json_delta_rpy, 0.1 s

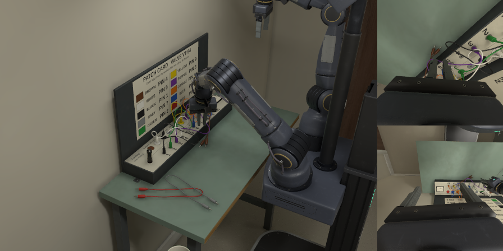R 393 -308 463, -1 0 -100, -10 100 0, 100. L 499 30 141, 11 -14 -98, 79 61 0, 13. Base. Camera -248 1397 1110, 43 -73 -53, -86 -51 0

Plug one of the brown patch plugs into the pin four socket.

{"left": {"position": {"x": -3.0, "y": -5.3, "z": -18.9}, "rotation": {"roll": 2.2, "pitch": 1.1, "yaw": -3.9}}}
